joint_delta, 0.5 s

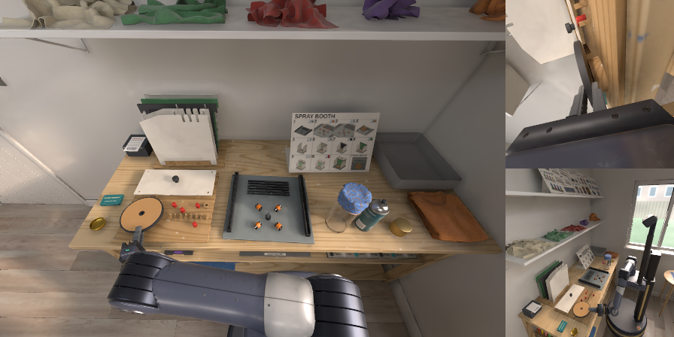R joints -83 88 54 -103 72 53, 338 598 49, 96 25 -11, -10 -3 -99, 12. Torso joints 583. Base. Head 0 49. Camera 18 156 785, 66 0 -75, 0 -100 0

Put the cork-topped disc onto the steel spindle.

R518419622517506531488 B500500500
